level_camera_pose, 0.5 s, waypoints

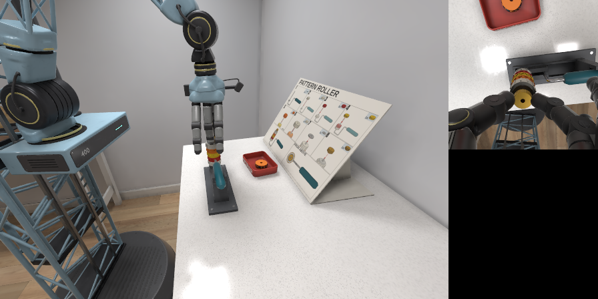R -54 248 581, 0 100 0, -3 0 -100, 21, tips 0 -24 175, 30 96 176, 0 21 178, -30 96 176. Base. Camera 404, -3 47 88, 100 6 0
R487562395500600500497500400021t500500500i500500500m500500500r500500500 B500500500

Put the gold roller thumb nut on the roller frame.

R486562395500600500422500438007t500511496m500483494
